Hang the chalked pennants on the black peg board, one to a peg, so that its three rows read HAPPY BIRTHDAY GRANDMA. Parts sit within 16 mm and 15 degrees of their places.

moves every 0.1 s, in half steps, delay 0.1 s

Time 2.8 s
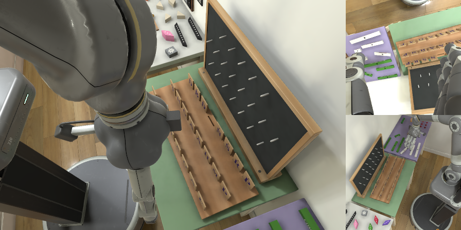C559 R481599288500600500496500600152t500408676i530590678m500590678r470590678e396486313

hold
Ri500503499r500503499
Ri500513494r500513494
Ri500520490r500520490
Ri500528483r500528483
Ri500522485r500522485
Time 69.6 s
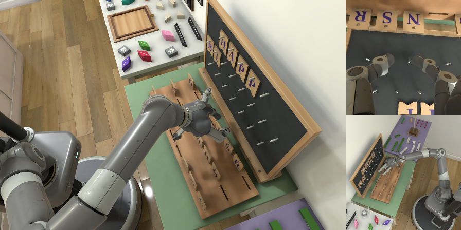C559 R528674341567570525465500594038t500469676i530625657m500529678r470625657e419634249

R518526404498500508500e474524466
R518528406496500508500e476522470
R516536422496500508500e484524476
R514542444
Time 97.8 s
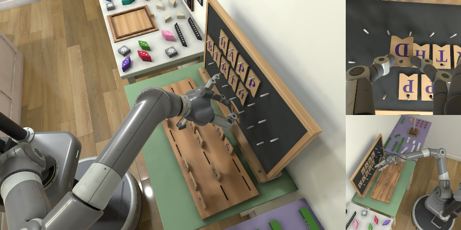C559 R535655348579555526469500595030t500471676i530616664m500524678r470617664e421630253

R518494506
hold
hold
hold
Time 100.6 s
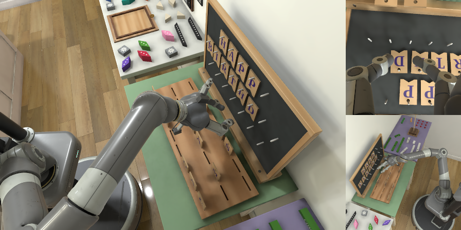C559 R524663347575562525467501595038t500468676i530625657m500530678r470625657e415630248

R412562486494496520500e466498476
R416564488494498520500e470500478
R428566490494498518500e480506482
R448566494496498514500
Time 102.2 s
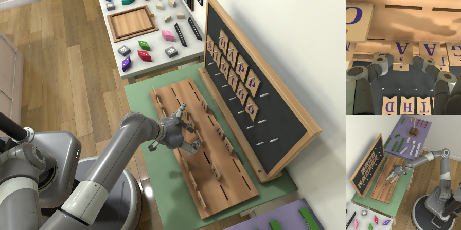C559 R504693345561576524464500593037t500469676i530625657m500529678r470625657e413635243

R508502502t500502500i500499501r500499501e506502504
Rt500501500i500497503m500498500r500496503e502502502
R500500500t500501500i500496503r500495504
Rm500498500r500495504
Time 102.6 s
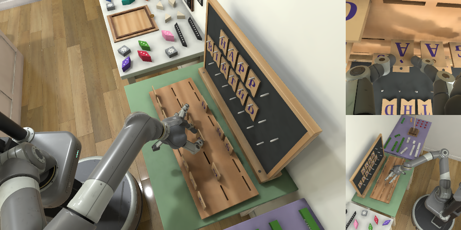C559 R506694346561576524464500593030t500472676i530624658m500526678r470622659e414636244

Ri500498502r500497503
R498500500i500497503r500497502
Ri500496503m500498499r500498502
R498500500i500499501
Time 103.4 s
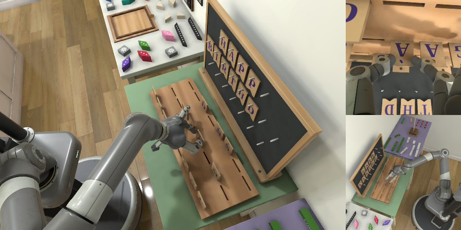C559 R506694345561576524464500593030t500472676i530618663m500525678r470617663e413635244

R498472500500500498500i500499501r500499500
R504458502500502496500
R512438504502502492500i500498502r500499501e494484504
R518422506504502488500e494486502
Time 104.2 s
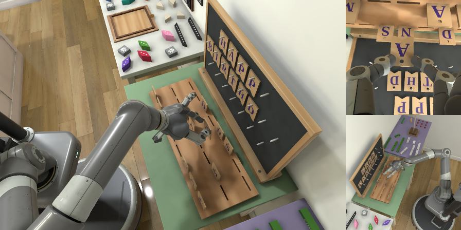C559 R513670345569568525466500594030t500473676i530617663m500526678r470617663e411630245

R584452452506502484500e506518494
R580456456506502484500e512522498
R576460466504502486500e520518506
R572468478502502490500e526512514
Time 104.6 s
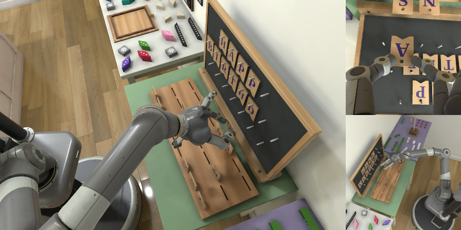C559 R533658334577558527468500595030t500473676i530617663m500525678r470617664e414634245

R556478496502502494500e528506520
R538490506e524502520
R518494506e514500512
R506498504
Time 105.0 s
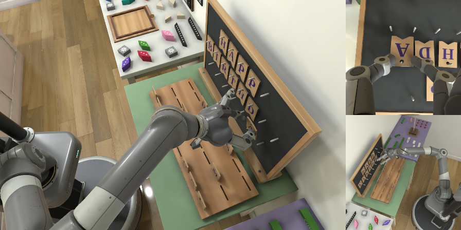C559 R543654333579555527468500595030t500473676i530617663m500525678r470617664e418635248

R500500500
hold
R500500500
R508500502
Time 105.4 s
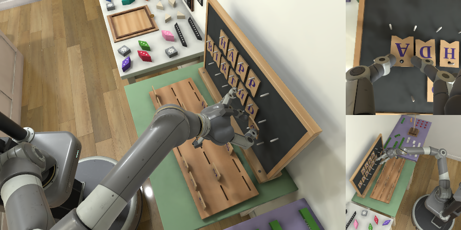C559 R544654333579555526468500595030t500473676i530617663m500525678r470617664e419635248

R518500504
R520500506
R518500508
R518500506
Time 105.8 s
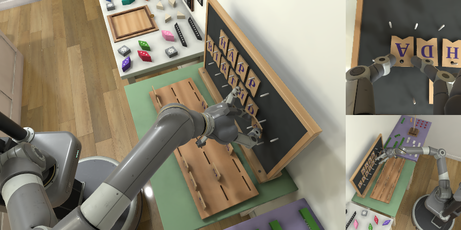C559 R548654334579555526468500595030t500473676i530617663m500525678r470617664e422635251

R520500506t500501500
R514500504t500499500i500502498m500499500r500502498
Rt500497500i500505496m500502500r500505495
Rt500496500i500508494m500504500r500508494
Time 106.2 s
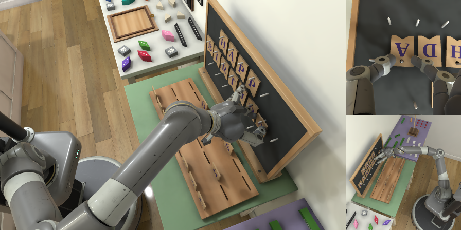C559 R551654336579555526468500595030t500472676i530617663m500525678r470617663e423635253

Rt500496500
hold
hold
R504498502
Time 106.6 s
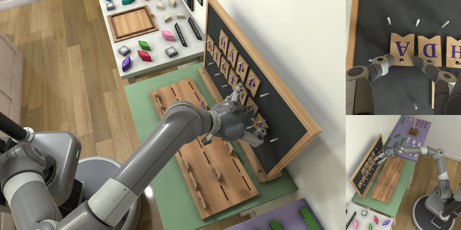C559 R551654336579555526468500595037t500469676i530624657m500529678r470625657e423635253

R510498504
R510500504
hold
R488500494e494506490
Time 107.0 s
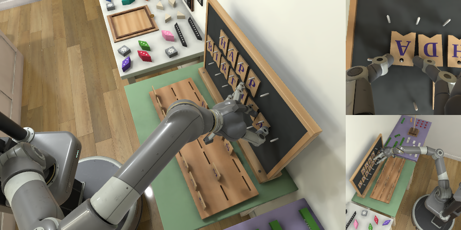C559 R553654336579555526468500595038t500468676i530624657m500529678r470625657e425635254

R470500490
R448502490
R432506496498500502500e460490468
R426518518498500506500e470488480
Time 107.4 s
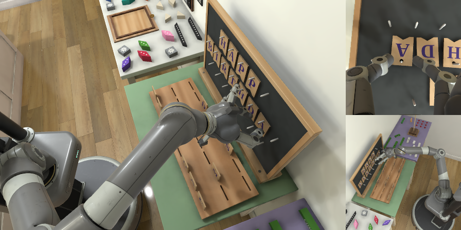C559 R546654335580554526469500595038t500468676i530624657m500529678r470625657e420635250

R426530544498498510500e484482496
R424534560496498510500e492476506
R424534560496498510500e498476512
R426536560496498512500e502478516
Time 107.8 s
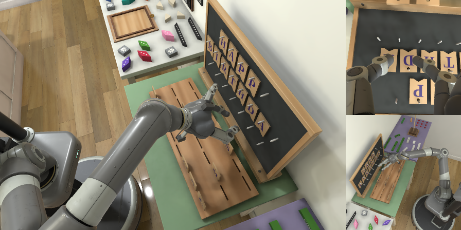C559 R527660344576560526468500595038t500468676i530624657m500529678r470625657e415630248

R428536560496498512500e506478520
R426536560496498512500e508478522
R426534560496498512500e510478524
R426536560496498512500e514480528
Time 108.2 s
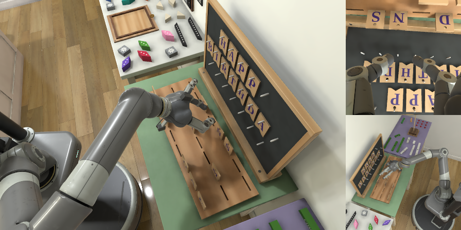C559 R511668357571566525467501594038t500468676i530624657m500529678r470625657e417625253

R426536560496498512500
R426536560496498512500
R430536558496498512500
R444542548498498510500e526496532
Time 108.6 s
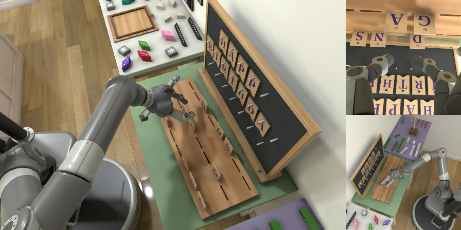C559 R494677370565573523466501594038t500468676i530624657m500529678r470625657e421620261

R462548536498498508500e528510524
R484544520
R496536508
R502518502
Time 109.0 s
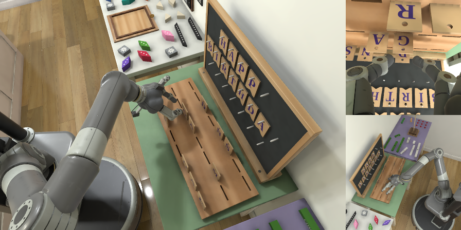C559 R487685376562575523465501594038t500468676i530624657m500529678r470625657e425621265

R502506500
hold
hold
R508510502
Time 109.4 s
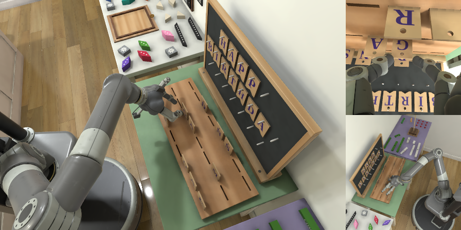C559 R488688377561576523465500594038t500468676i530624657m500529678r470625657e425622265

R514522506
R518526508
R518524508t500504500m500496500
R518516506t500505500
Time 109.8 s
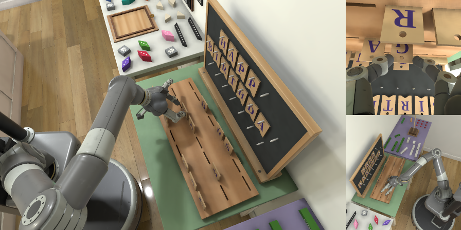C559 R491692378561576523465500594038t500468676i530624657m500529678r470625657e428624267

R516508506t500505500m500496500
R508502504t500502500i500499501r500499501
Rt500501500i500497502m500498500r500496503
Rt500501500i500499500r500499500
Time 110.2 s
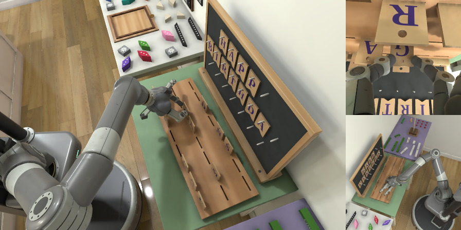C559 R493694379561576523465500594030t500472676i530623658m500525678r470623658e430625268

Rt500502500i500498501r500498502
Ri500498502m500498499r500498502
R498500500r500496504
Ri500497503
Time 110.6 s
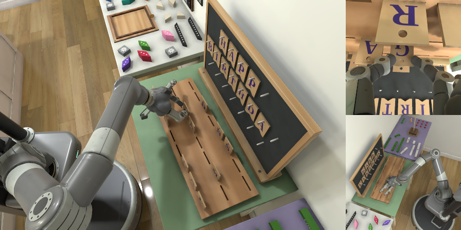C559 R493694379561576523465500594030t500472676i530621660m500525678r470621660e429625268

R498500498i500496503
Rr500500499
R498498498r500501499
R496494500r500500499e500504494
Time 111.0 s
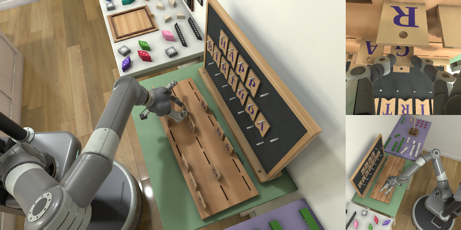C559 R493694379561576523465500594029t500473676i530617663m500525678r470618662e429625268

R494486498r500498502
R498476500502500498500
R502466502
R508450504502500494500
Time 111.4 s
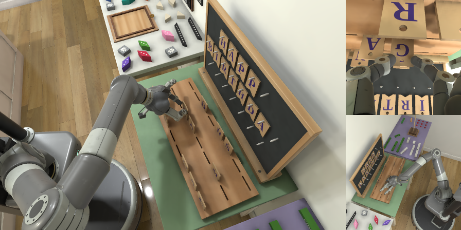C559 R493689379562575524465500594029t500473676i530617663m500525678r470617663e428624267

R514434506502502492500r500501499e488478504
R520426518504502488500e494478514
R524430534504502486500e502478528
R528456562504502486500r500499500e520482554
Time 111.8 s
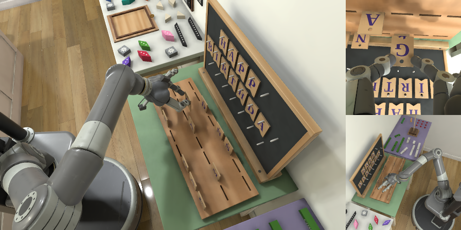C559 R497674383568569525466500594029t500473676i530617663m500525678r470618663e426619270

R528488584504502486500e536490576
R530504594504502486500e542498584
R528506594506502486500e540504586
R530506594506502486500e536508588
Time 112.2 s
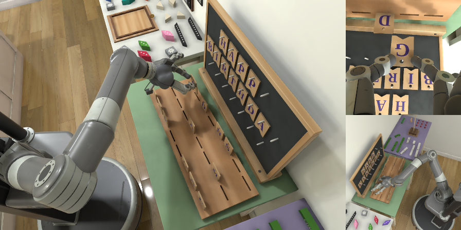C559 R503672402575561525468500595029t500473676i530617663m500525678r470616663e435618288

R530508590504502488500e532514586
R534514574504500490500
R540518554502500492500
R538520530
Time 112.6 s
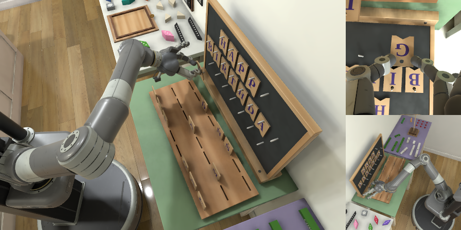C559 R510674418579556526469500595029t500473676i530617663m500525678r470617663e440620302

R528518516
R516510504
hold
hold
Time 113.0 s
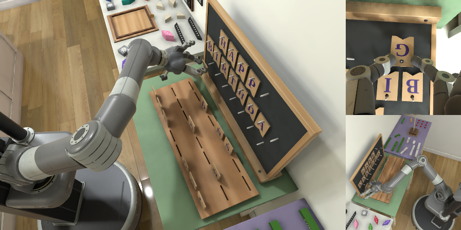C559 R515677421580555526469501595029t500473676i530617663m500525678r470617663e442623307

hold
R510502502502500500500
R518500504
R520502506
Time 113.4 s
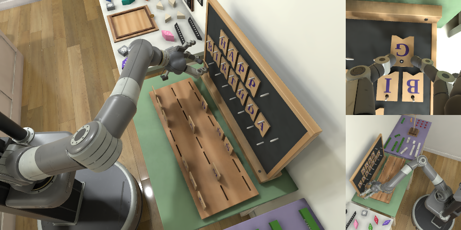C559 R517677421580554526469500595029t500473676i530617663m500525678r470617663e443624307

R518500506e508514506
R518500506
R520500506
R512498504t500500499i500502499m500499500r500502499
